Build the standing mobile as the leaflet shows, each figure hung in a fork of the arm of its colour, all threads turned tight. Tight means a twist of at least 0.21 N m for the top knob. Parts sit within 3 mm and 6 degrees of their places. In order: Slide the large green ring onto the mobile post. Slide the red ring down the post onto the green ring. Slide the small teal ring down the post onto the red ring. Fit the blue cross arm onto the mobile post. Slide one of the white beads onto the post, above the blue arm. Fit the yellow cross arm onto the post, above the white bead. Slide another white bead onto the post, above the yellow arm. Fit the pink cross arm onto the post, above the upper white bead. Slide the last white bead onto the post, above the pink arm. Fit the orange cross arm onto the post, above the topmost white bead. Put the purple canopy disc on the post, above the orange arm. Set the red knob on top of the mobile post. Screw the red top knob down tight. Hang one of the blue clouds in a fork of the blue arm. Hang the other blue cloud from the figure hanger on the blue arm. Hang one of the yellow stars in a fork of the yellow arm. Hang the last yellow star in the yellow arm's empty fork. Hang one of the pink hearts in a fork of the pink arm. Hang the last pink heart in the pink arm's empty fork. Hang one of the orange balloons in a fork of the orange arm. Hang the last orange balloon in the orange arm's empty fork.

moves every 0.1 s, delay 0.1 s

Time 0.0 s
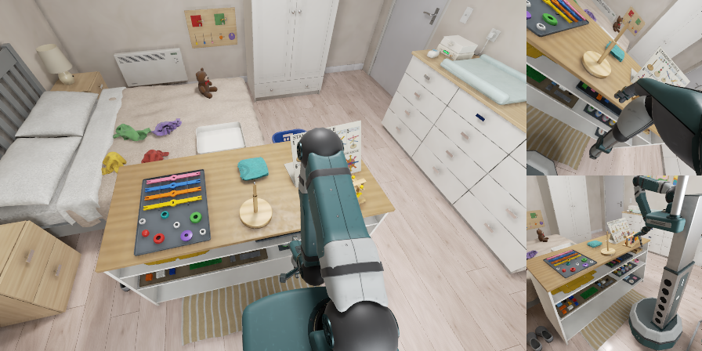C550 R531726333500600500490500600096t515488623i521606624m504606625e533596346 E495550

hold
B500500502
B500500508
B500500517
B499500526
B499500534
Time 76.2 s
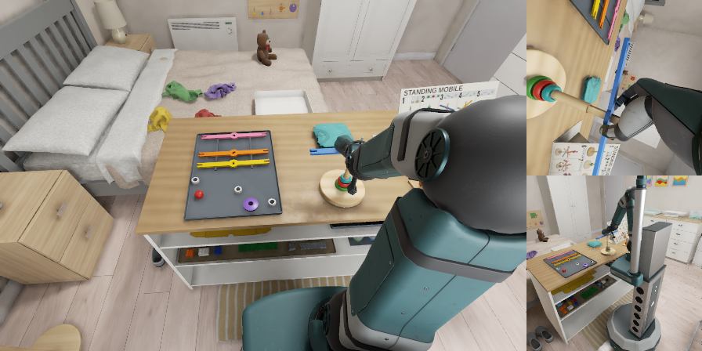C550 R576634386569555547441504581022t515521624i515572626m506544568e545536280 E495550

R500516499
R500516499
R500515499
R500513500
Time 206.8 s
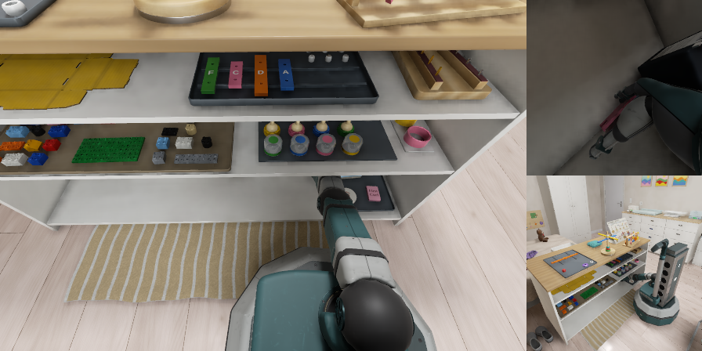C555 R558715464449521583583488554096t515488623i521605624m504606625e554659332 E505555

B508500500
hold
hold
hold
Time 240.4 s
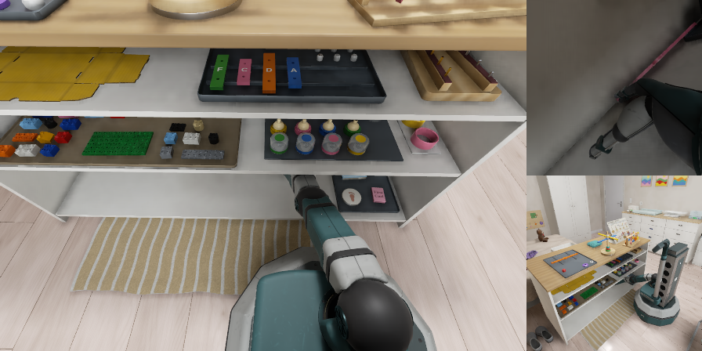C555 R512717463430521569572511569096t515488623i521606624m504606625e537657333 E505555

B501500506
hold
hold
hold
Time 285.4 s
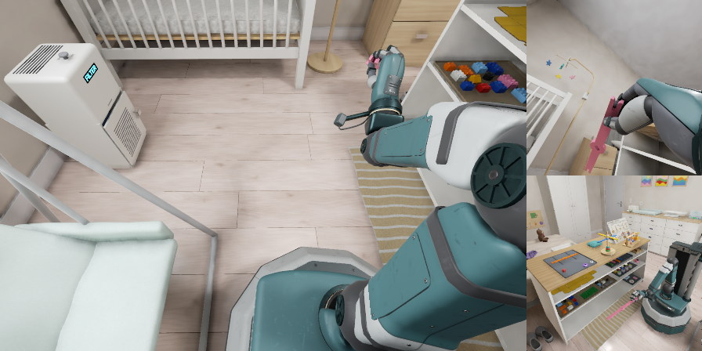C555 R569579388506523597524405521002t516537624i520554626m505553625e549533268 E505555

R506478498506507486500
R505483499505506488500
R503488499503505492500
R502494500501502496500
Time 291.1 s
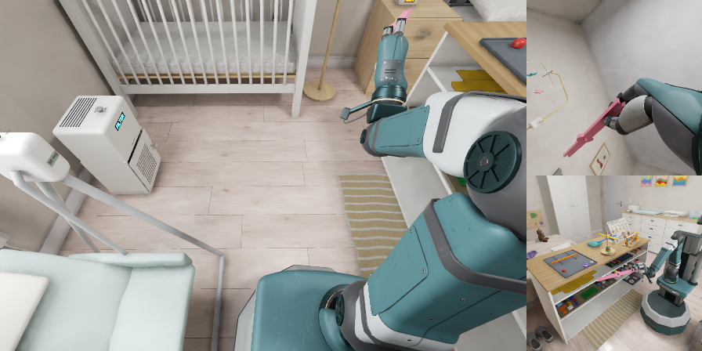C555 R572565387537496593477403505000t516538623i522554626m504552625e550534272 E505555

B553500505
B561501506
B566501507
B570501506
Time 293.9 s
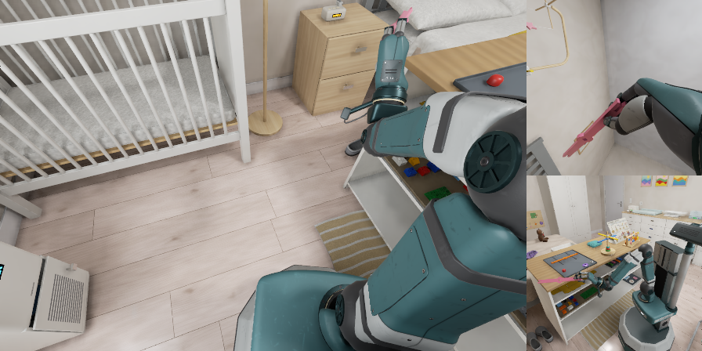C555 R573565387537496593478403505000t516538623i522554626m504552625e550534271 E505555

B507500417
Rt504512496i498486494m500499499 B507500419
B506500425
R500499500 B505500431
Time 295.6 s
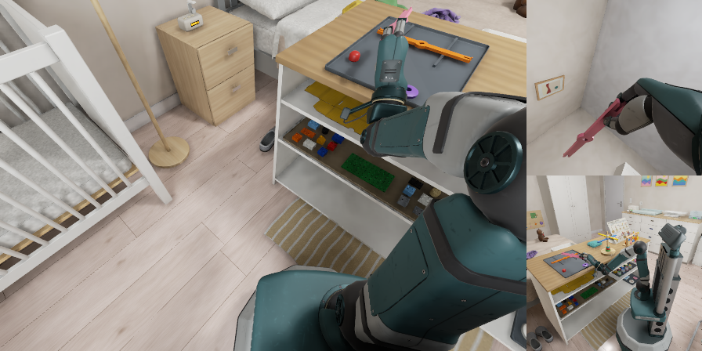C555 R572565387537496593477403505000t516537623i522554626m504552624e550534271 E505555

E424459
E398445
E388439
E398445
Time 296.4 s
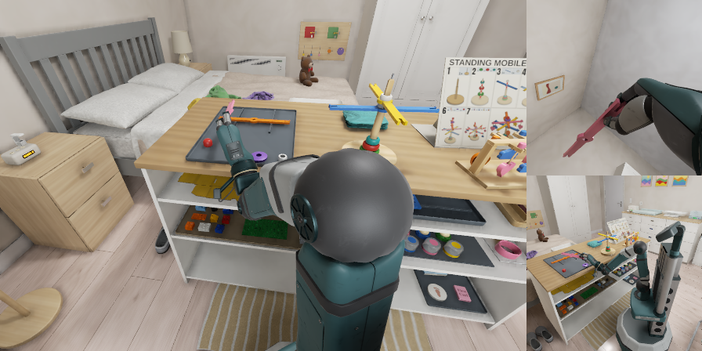C537 R473571398479496598478403491000t516537623i522554626m504552624e519540289 E471537

hold
hold
hold
R501510499
R500520499499500500500
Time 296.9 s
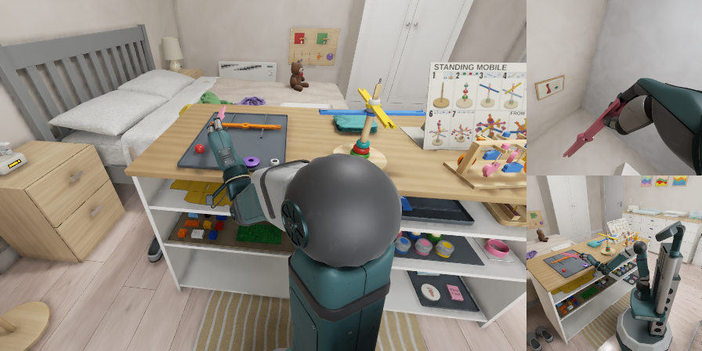C536 R470572397477496597479403491000t516537623i522554626m504552624e518540289 E470536

R500528499498499500500
R500530498498499500500
R501531498498499500500
R501532498498499500500
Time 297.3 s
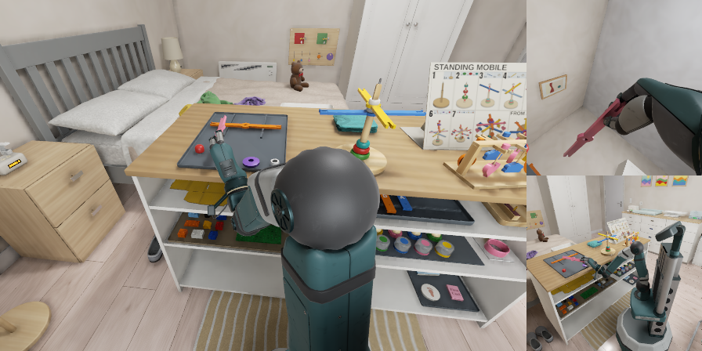C536 R470582396476498597479403493000t516537623i522554626m504552624e516542295 E470536

R501532498498499500500
R500530499498499500500
R500524499
R500517500
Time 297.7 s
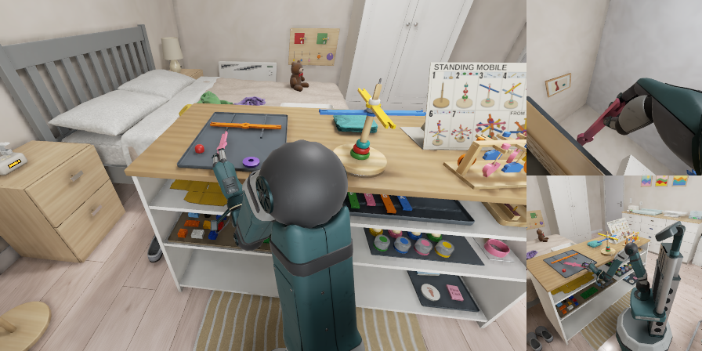C536 R470595395475501597479402496000t516537623i522554626m504552624e512545304 E470536

R500512500
R500510500
R500509500
R500509500
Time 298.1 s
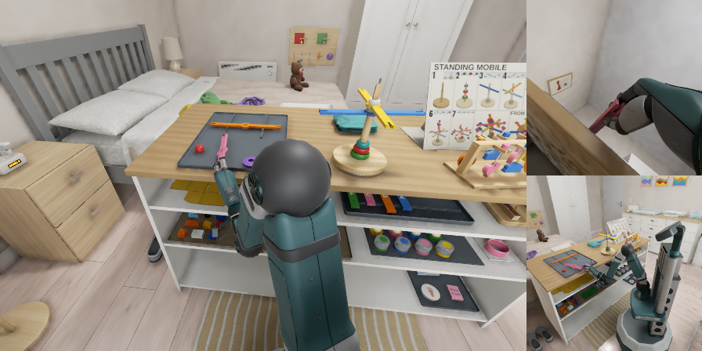C536 R470600395475501597479402496000t516537623i522553626m504552624e509547310 E470536

R500508500
R500507500
hold
R500502501499500500500
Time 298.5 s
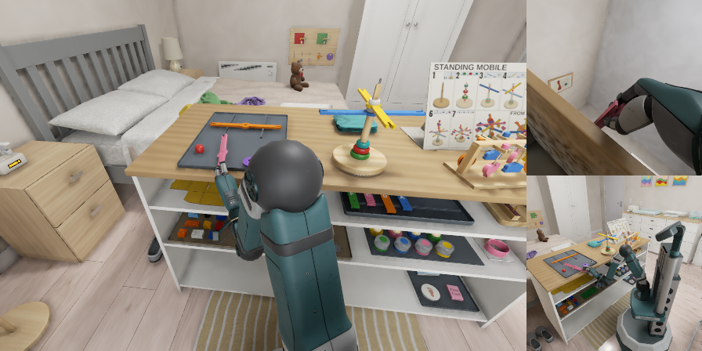C536 R470604395475501597479402496001t516537624i522553626m504552624e508549313 E470536

Rt503512496m500499500
hold
Rt502509497i498489496
R500500500t501503499i499496499m501500500
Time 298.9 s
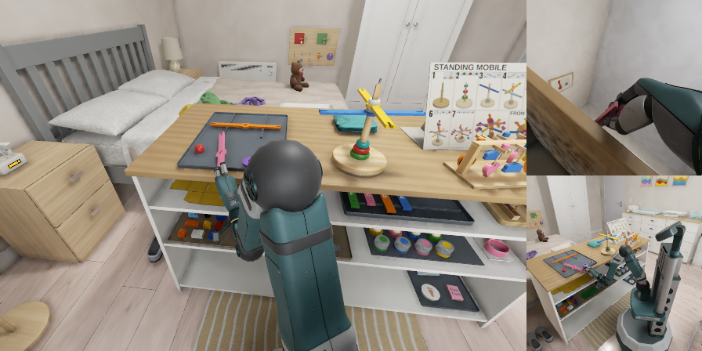C536 R470604395475502597479402496001t516537624i522553626m504552624e508549313 E470536

Rt500499500i500501500m500501500
Rt500497500i500503500m500504500
Rt500495500i500505499m500506500
Rt500483500i501517499m500518500
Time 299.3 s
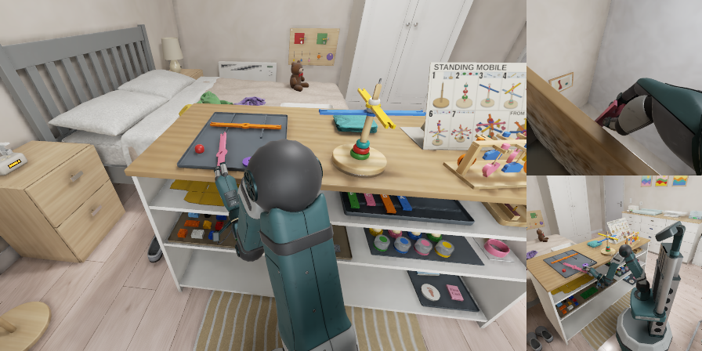C536 R471604395475502597479402497004t516535624i522556626m504553624e508549313 E470536

Rt499483500i500519499m500515500
Rt499485501i499514500m500515501
Rt499484501
Rt499483502
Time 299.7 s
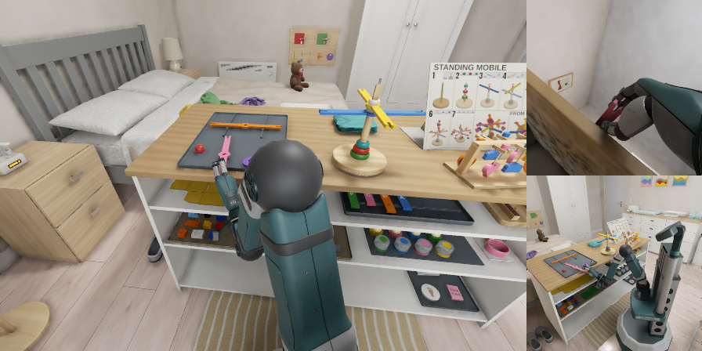C536 R470604395475502597479402496028t516528623i522573625m504570624e508549313 E470536

Rt499481501
Rt498479501
R501504501t498478501
Rt498476501
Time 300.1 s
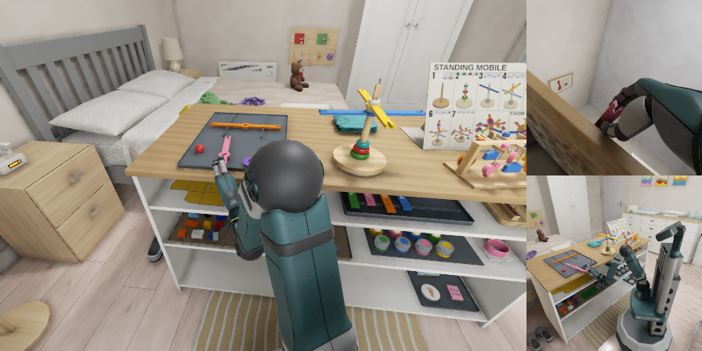C536 R471603395475501597479402496033t516526623i521574625m504574625e508549313 E470536

Rt497475501
Rt497473501
Rt496473501
Rt497487502i500495500m500496500
R500505502t498495501
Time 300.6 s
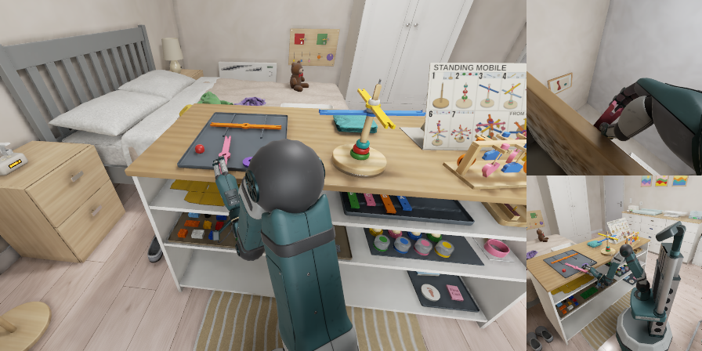C536 R471603395475501597480402496035t517524623i521574625m504574625e508549312 E470536

R500503502t498499501m500496500
R500499501t498501500i500497500
R501497500t498507499i500494499m500496499
R505497499500501499500t498497500i500500501m500499500
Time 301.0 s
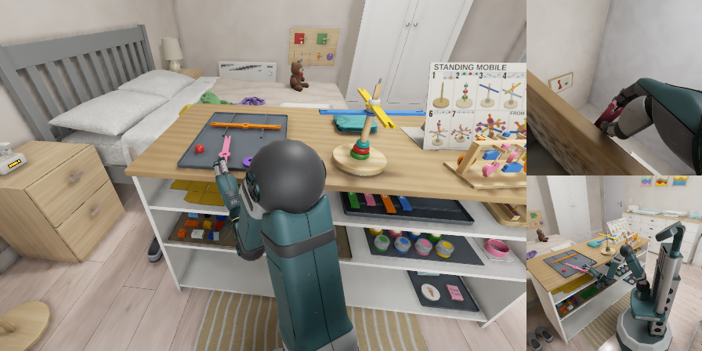C536 R471603395475502597479402497028t517526624i521569625m504570625e509548311 E470536

R509498498499502499500i500502500m500501500
R513499498498503499500t500495501
R514498498498503499500
R517494499498504499500
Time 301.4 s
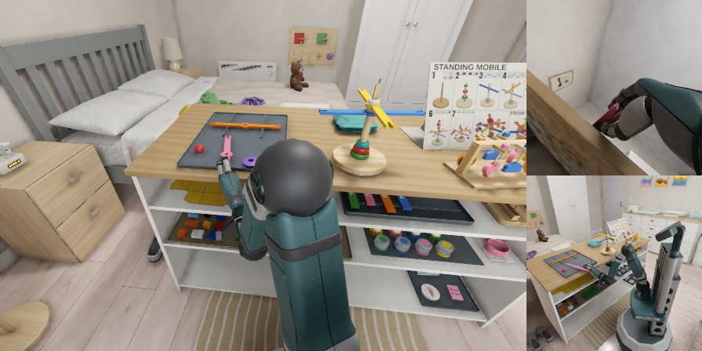C536 R474602394477504597478402499030t515524624i521569625m504569625e511547309 E470536

R520491500497504499500
R520489501496504499500
R517490501496504499500
R511494501
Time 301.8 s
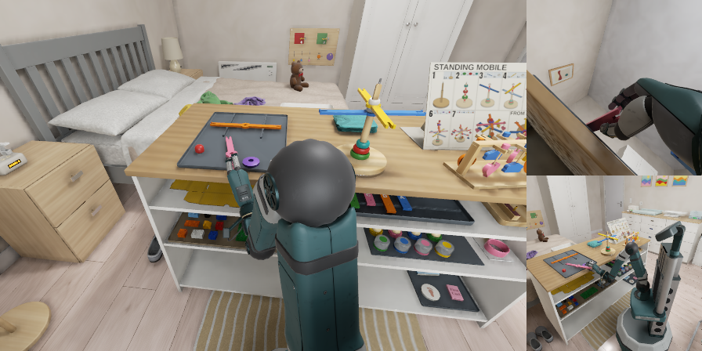C536 R482599394483508598477403504031t515524624i521570625m504570625e515544302 E470536

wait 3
R501500500
hold
R501499501
hold
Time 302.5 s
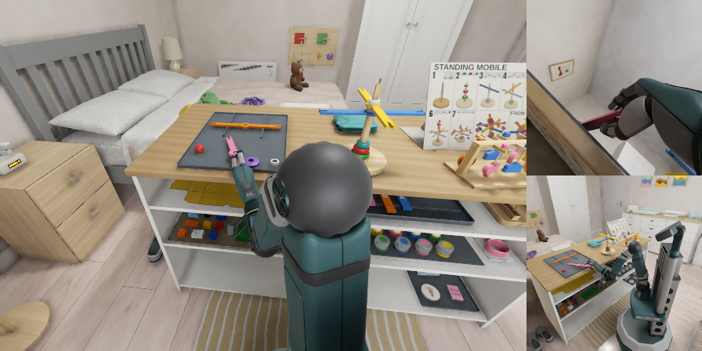C536 R485598394485510598477403506031t515524624i521570625m504570625e517543299 E470536

hold
hold
R493501499500499500500
R486501497501497500500
R481502496501496500500
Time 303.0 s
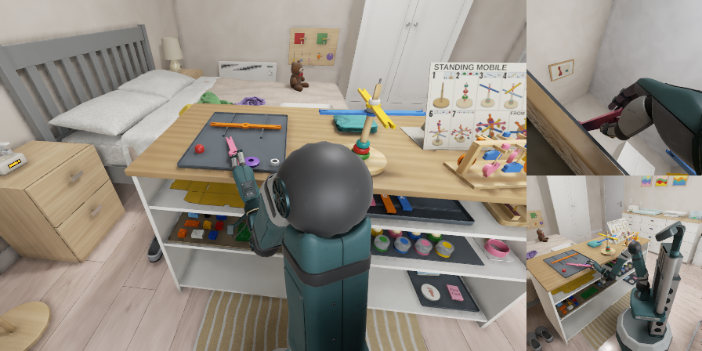C536 R484598395484510598476403506031t515524624i521570625m504570625e516543299 E470536

R480502496501495500500
R479501496502495501500
R479501496502495501500
R480502496501495500500
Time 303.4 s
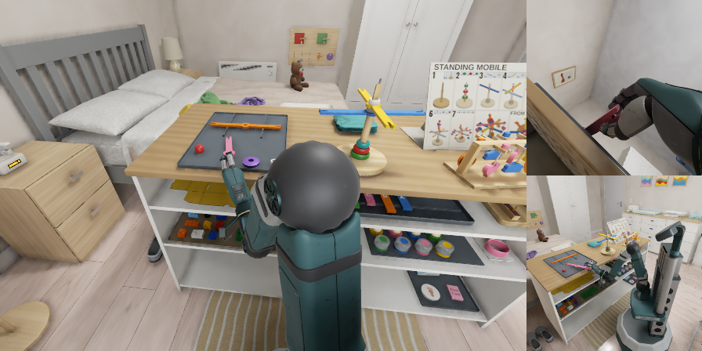C536 R476598393478508597477403503031t515524624i521570625m504570625e514544301 E470536

R480502495501495500500
R481503496501496501500
R484505497501496501500
R490507498
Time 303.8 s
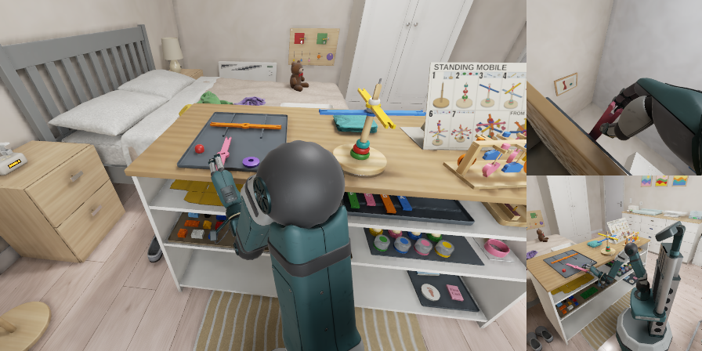C536 R468599391472506596477403500031t515524624i521570625m504570625e511545304 E470536

R495509498
R498509499
R499509500
R500509500
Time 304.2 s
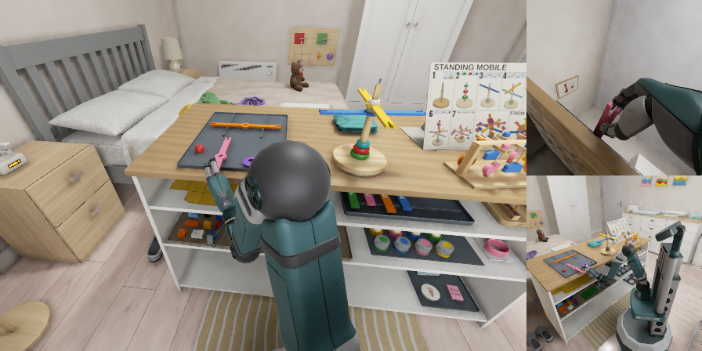C536 R465602391470506595478403499031t515524624i521570625m504570625e509547307 E470536

R500508500
R500505500
hold
hold
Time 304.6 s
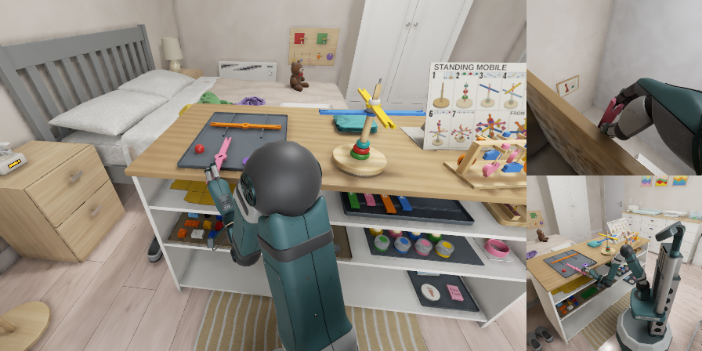C536 R465606391470506595478403499031t515524624i521570625m504570625e507548310 E470536

R507500500501502500500
R515500499502503501500
R520501499502504501500
R520501499502504501500
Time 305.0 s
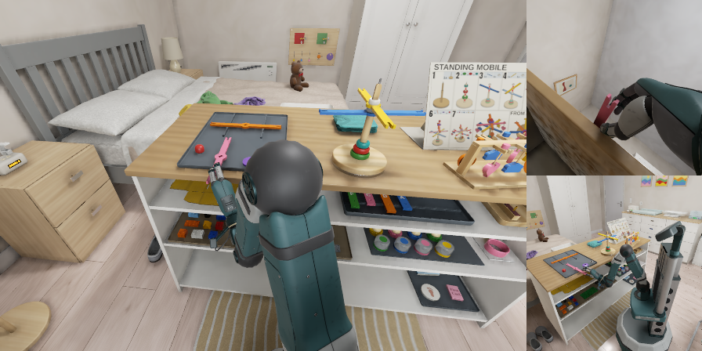C536 R469606391472504596478402498031t515524624i521570625m504570625e508548311 E470536

R519500499502504501500
R517500499502504501500
R511500500
hold
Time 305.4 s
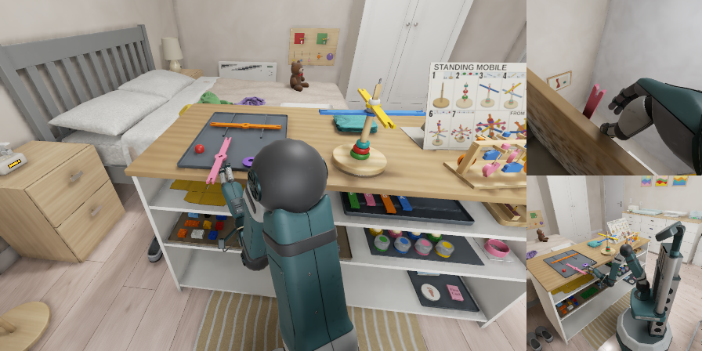C536 R476606390477501597479402496031t515524624i521570625m504570625e509548312 E470536

hold
R501500500
hold
R500498500
R500495500e500495500
R500490500e500490501
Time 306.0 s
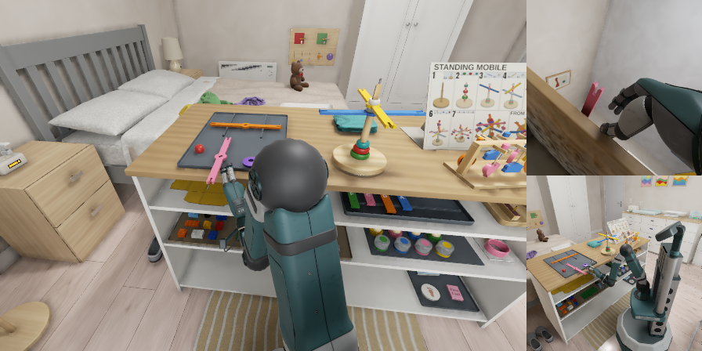C536 R477605390478501598479402496031t515524624i521570625m504570625e510548312 E470536

R500486500e499486501
R500483500e500483501
R500480500e500479500
R500476500e501477498
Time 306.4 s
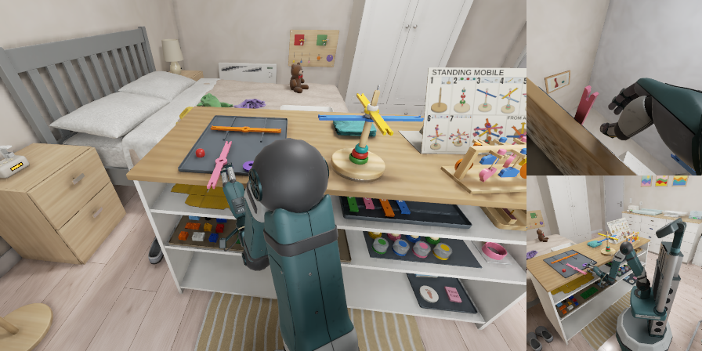C536 R477605390478501598479402496031t515524624i521570625m504570625e510548312 E470536

R500473500e502475494
R500474500e502476495
R500477500e501477498
R500479500e500479501
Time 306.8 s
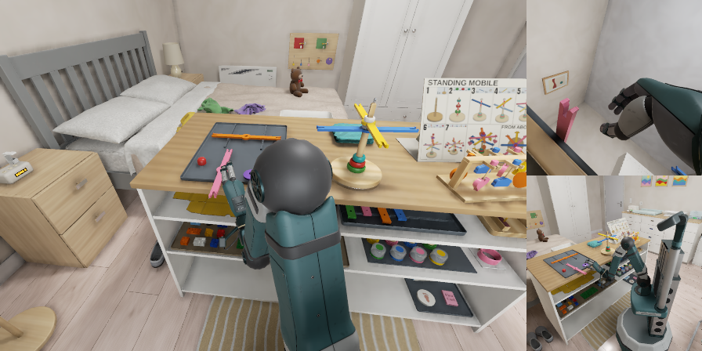C536 R477604390478501598479402496031t515524624i521570625m504570625e510548310 E470536

R500479500e500479501
R500478500e500478500
R500479500e500479501
R500478500e500478500
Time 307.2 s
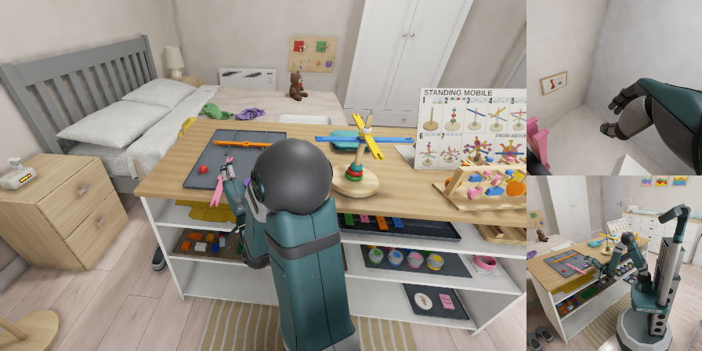C536 R477604390478501598479402496031t515524624i521570625m504570625e510548310 E470536

R500479500e500479501
R500480500e500479501
R500481500e500480501
R500480500e500479500
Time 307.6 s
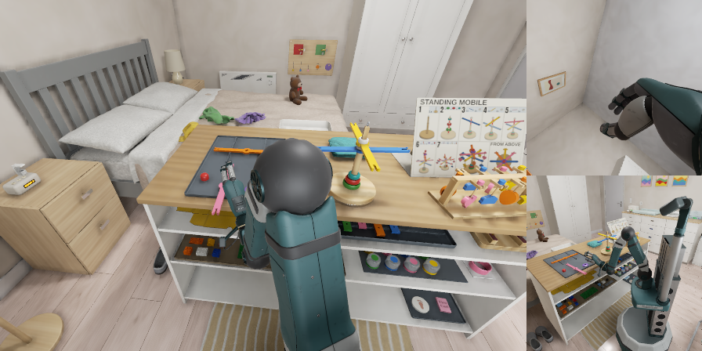C536 R477604390478501598479402496031t515524624i521570625m504570625e510548311 E470536

R500479500e500479500
R500479500e500479500
R500479500e500479501
R500478500e500478500
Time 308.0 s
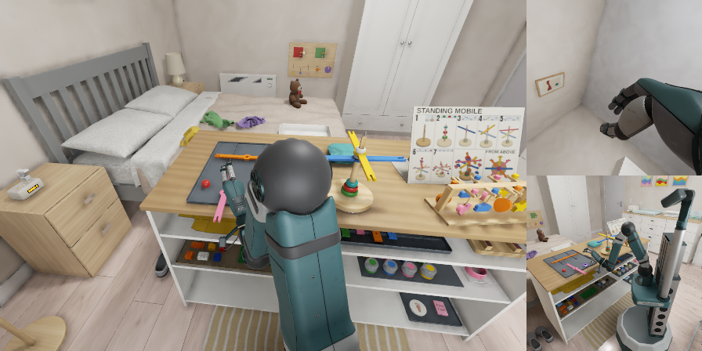C536 R477604390478501598479402496031t515524624i521570625m504570625e510548311 E470536

R500478500e500478500
R500479500e500479500
R500480500e500479501
R500479500e500479500
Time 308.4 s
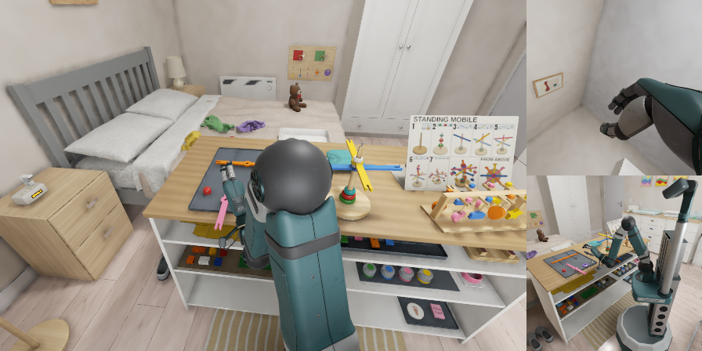C536 R477604390478501598479402496031t515524624i521570625m504570625e510548311 E470536

R500479500e500479500
R500478500e500479499
R500480500e500479501
R500479500e500479501
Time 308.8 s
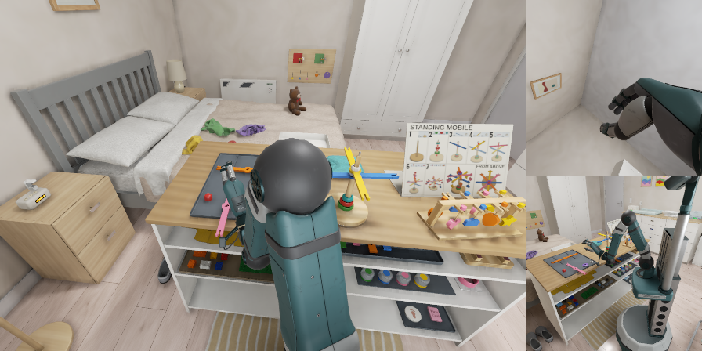C536 R477604390478501598479402496031t515524624i521570625m504570625e510548310 E470536

R500478500e500478500
R500477500e500477499
R501478500e500478500
R500479500e500479501
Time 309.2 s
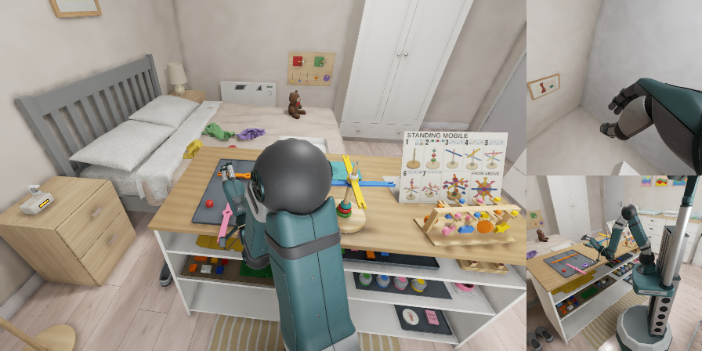C536 R477604390478501598479402496031t515524624i521570625m504570625e510548311 E470536

R500479500e500478500
R500479500e500479500
R500479500e500479501
R500482500e499480504
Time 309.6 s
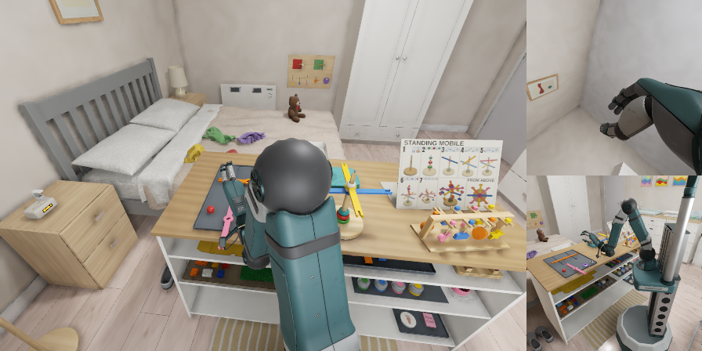C536 R477604390478501598479402496031t515524624i521570625m504570625e510548311 E470536

R500485500e497482507
R500490500e498487505
R500494500e499493501
Re500498499
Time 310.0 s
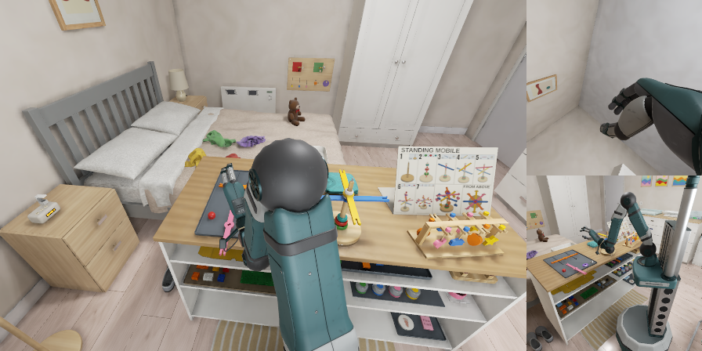C536 R477606390478501598479402496031t515524624i521570625m504570625e509549313 E470536

R500498500
hold
hold
hold
R499499502496500499500
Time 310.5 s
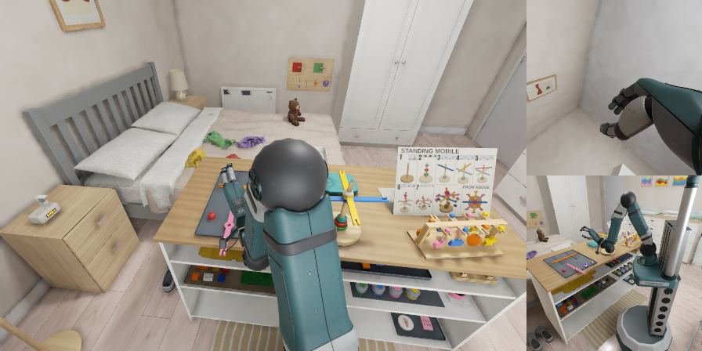C536 R477606390478501598479402496031t515524624i521570625m504570625e510549312 E470536

R498498505491499498500
R496496507486499497500
R495495509483499496500
R495495509481499495500
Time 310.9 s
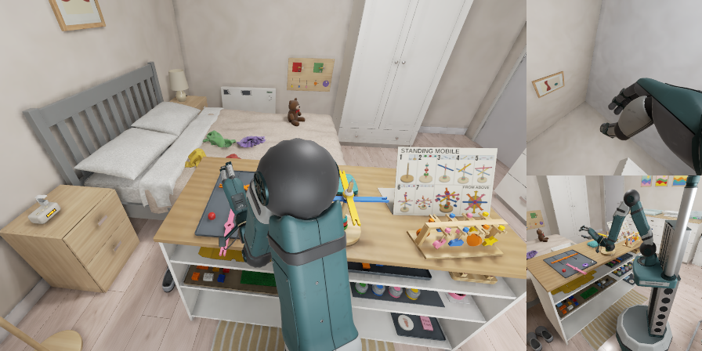C536 R476606392477512597477403507031t515524624i521570625m504570625e512545306 E470536

R495496508480499495500
R496497507480499496500
R496497505480499496500
R497497503480499496500
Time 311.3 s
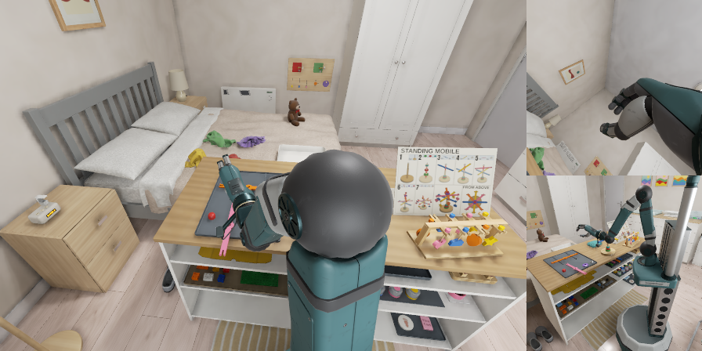C536 R474605396477538589470410531031t515524624i521570625m504570625e518541290 E470536

R497497501480499496500
R498499500480500496500
R498500499479500495500
R499500496480500495500
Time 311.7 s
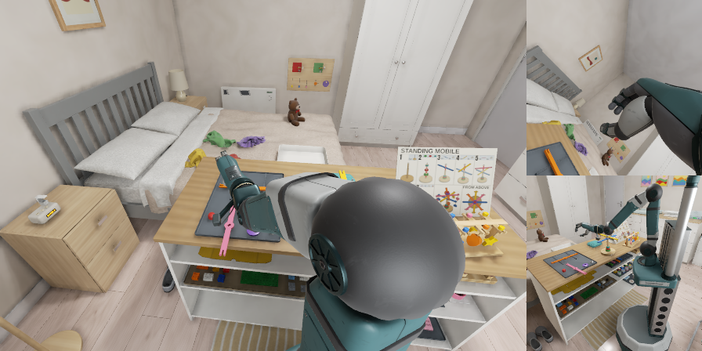C536 R473605396479563575466423554031t515524624i521570625m504570625e523539278 E470536

R499500494480500495500
R500501492480500495500
R501502491480501495500
R502503488480501496500
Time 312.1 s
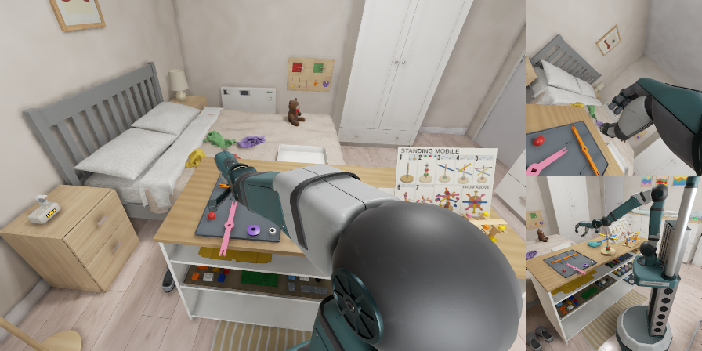C536 R473606393484582555461444573031t515524624i521570625m504570625e526540272 E470536

R502503486480501495500
R502503484480501495500
R503504484481501495500
R503505484481501495500
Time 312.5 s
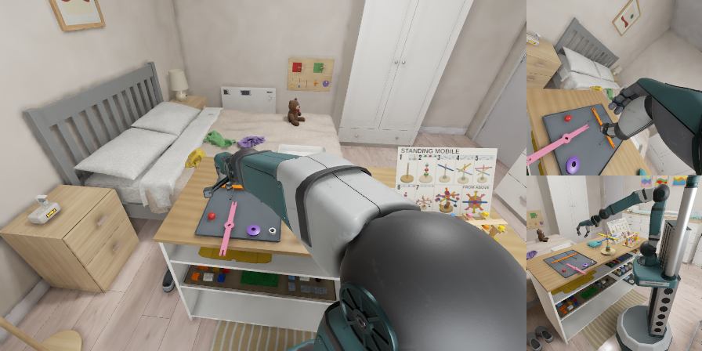C536 R474608387491595530459469586031t515524624i521570625m504570625e526540270 E470536

R503505485482501495500
R502504488485501496500
R502502491490501497500
R501501495
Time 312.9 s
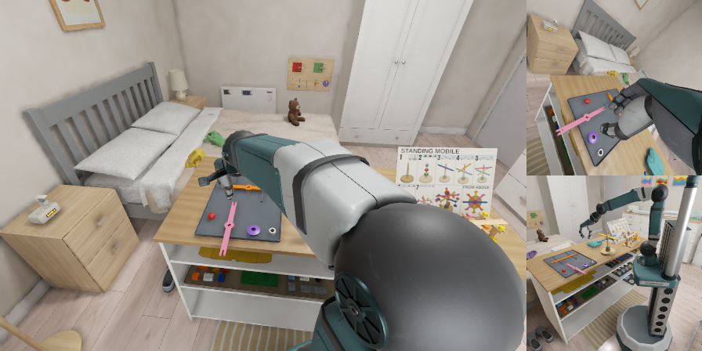C536 R475610380498600506460493591031t515524624i521570625m504570625e526539272 E470536

R501500498498500499500
hold
hold
hold
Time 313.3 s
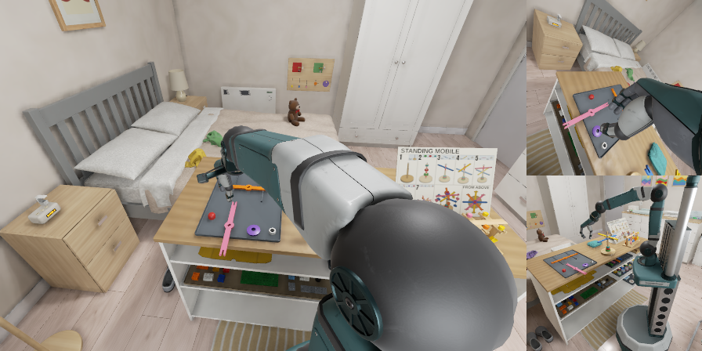C536 R476610378499600501460498592031t515524624i521570625m504570625e525539273 E470536

hold
Rt500499500i500502501m500499500
Rt500491501i499510502m500492496
Rt500479502i497521502m501481479
Rt500472500i495530498m502475460
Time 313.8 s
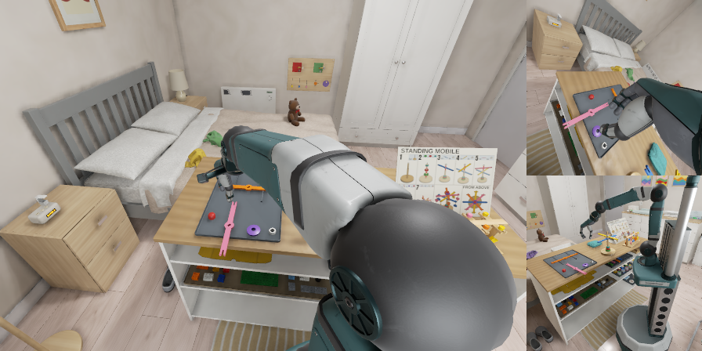C536 R476610378499600502460498592036t515520625i521576627m504565623e525539273 E470536

Rt500473498i495523497m501483458
Rt500482497i497515497m501495474
Rm501499490
Rm500500495
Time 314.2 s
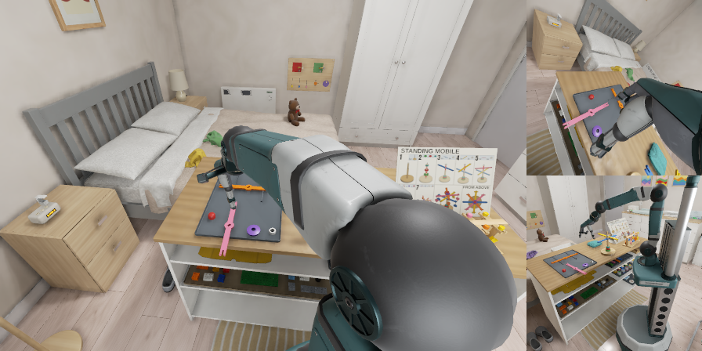C536 R476610378499600502460498592069t515490624i516605624m506544578e525539273 E470536

hold
Rm500500497 B500500499
B501500494
B504500484
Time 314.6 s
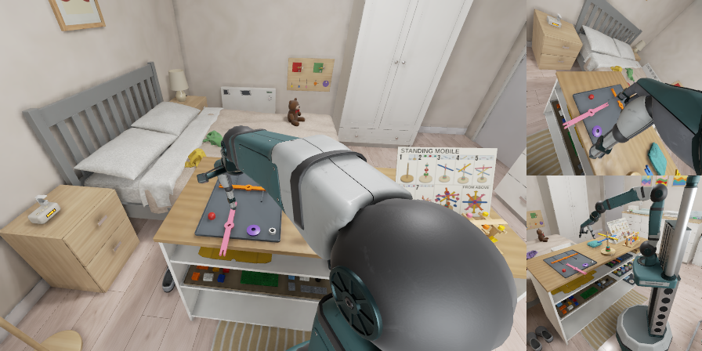C536 R476610378499600502460498592070t515488623i516603625m506544575e525539273 E470536

B508500470
B511500456
R500500501 B514499445
R501500501 B516499436
